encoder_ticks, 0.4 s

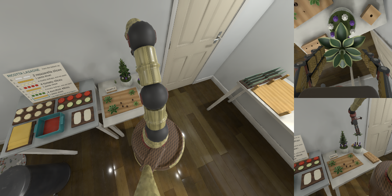R joints 42 24 20 76 -16 66 -62, 453 -475 310, -24 -12 -96, 45 -89 0, 86. Torso joints 243. Base. Camera 13 130 959, 27 -43 -86, -84 -54 0
2528,2323,2272,2916,1869,2801,1347,86,243,0,0,2048

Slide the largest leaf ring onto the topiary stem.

2528,2362,2313,2926,1856,2712,1376,85,243,0,0,2048
